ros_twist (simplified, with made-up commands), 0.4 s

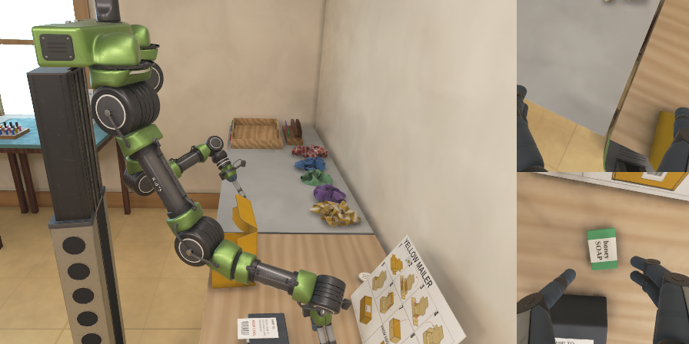R 557 -413 895, 13 0 -99, 1 -100 0, 78, tips 0 -48 146, 12 47 147, -12 47 146. L 452 346 998, 46 15 -88, 15 -98 -9, 126, tips 0 103 127, 12 -100 130, -12 -103 128. Base. Camera 199 -1169 1739, 20 90 -39, 98 -20 3

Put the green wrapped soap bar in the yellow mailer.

right_twist: {linear: {x: 0.009, y: -0.001, z: -0.093}, angular: {x: 0.00, y: 0.00, z: 0.00}}
right_gripper: {position: 0.066}
right_thumb: {thumb_x: 0.000, thumb_y: 0.009, thumb_z: 0.000}
right_index: {index_x: 0.000, index_y: -0.007, index_z: 0.000}
right_middle: {middle_x: 0.000, middle_y: -0.005, middle_z: 0.000}
left_twist: {linear: {x: 0.001, y: 0.000, z: 0.000}, angular: {x: 0.00, y: 0.00, z: 0.00}}
left_gripper: {position: 0.126}
left_thumb: {thumb_x: 0.000, thumb_y: 0.000, thumb_z: 0.000}
left_index: {index_x: 0.000, index_y: 0.000, index_z: 0.000}
left_middle: {middle_x: 0.000, middle_y: 0.000, middle_z: 0.000}
cmd_vel: {linear: {x: 0.000, y: 0.000}, angular: {z: 0.000}}
